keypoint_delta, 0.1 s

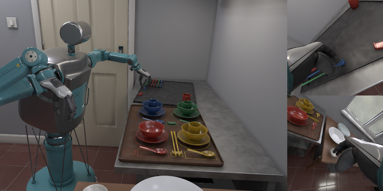R -277 351 748, 0 100 0, 87 0 -49, 48, tips 15 15 124, 21 78 126, 4 78 125. L 28 515 1668, 0 100 0, -100 0 -3, 29, tips 15 -24 125, 21 -69 125, 4 -69 125. Base. Camera 553, 1 34 94, 100 -3 0

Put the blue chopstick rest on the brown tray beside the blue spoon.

R500500500496500503504500498t500500500m500500500 L500514500508499500492499499t500492499i500505500m500505500 B500500500
